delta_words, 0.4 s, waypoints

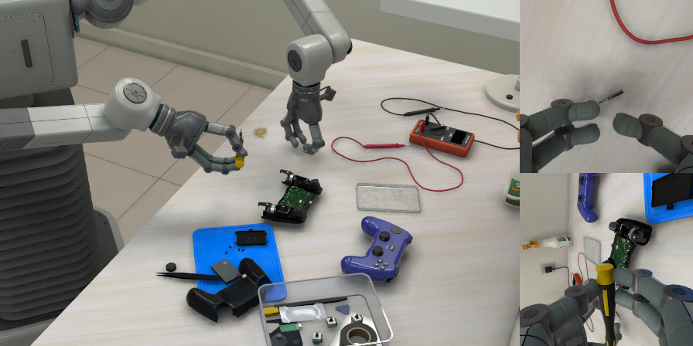R -39 862 1150, 86 50 -5, -50 86 -3, 10, tips 0 -14 144, 12 13 146, -12 13 146. L 105 969 1330, 0 100 0, 57 0 -82, 11, tips 0 14 130, 12 -14 131, -12 -13 131. Camera 1738, 1 62 79, 100 -1 0

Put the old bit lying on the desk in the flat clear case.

R right 0 close 10t500529483i500477488m500477489 L right 5 down 20 away 2 tipaway 0 open 1t500500500m500500500
